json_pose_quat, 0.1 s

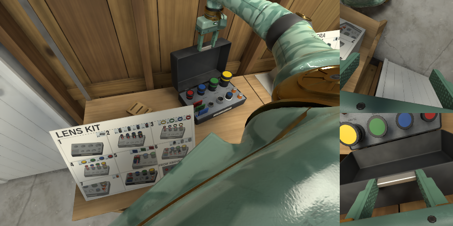R 462 -598 1056, 1 -1 -100, 27 96 -1, 60. L 364 267 1127, -1 1 -100, 30 95 1, 110. Base. Head -42 55. Camera 96 -49 1444, 43 -38 -82, -67 -74 0
{"right": {"position": [0.462, -0.598, 1.056], "rotation": [0.008, 0.138, 0.990, -0.006], "gripper": 0.060}, "left": {"position": [0.364, 0.267, 1.127], "rotation": [0.004, -0.151, -0.989, -0.003], "gripper": 0.110}, "base": [0.000, 0.000, 0.000], "head": [-0.734, 0.959]}

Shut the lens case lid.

{"right": {"position": [0.422, -0.586, 1.056], "rotation": [0.002, 0.135, 0.991, -0.003], "gripper": 0.049}, "left": {"position": [0.363, 0.268, 1.127], "rotation": [0.003, -0.151, -0.989, -0.003]}, "head": [-0.732, 0.958]}
